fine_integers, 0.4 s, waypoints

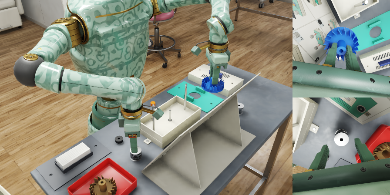R 505 -290 878, 1 1 -100, 70 -72 0, 62. L 567 67 988, 1 0 -100, -76 65 -1, 21. Base. Camera 1017 -725 1536, -59 57 -58, 71 70 -3
50511,-29029,87768,-29040,-11835,-151,6233,56703,6693,98777,-13106,28420,-71,2085,0,0,0

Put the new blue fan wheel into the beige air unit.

50515,-29049,87764,-29021,-11853,-158,6233,51806,-2233,101086,-13104,28447,-108,0,5,3,5
